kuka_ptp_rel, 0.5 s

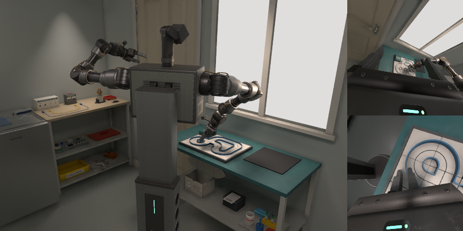R joints 77 29 -122 93 -24 7 -126, 471 -100 896, -7 56 -83, 99 12 -1, 15. L joints 64 75 -16 120 -65 18 -54, 500 345 1431, 64 -68 -36, -55 -73 41, 110. Torso joints 892. Base. Camera -1348 -480 1690, 90 29 -32, 31 -95 0

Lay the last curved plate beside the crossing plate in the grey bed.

R: PTP_REL {A1 7.24, A2 18.47, A3 1.23, A4 15.72, A5 -3.11, A6 -5.21, A7 6.74}
R: GRIP(65.7)
L: PTP_REL {A1 -0.28, A2 0.13, A3 0.04, A4 -0.25, A5 0.18, A6 0.15, A7 -0.28}
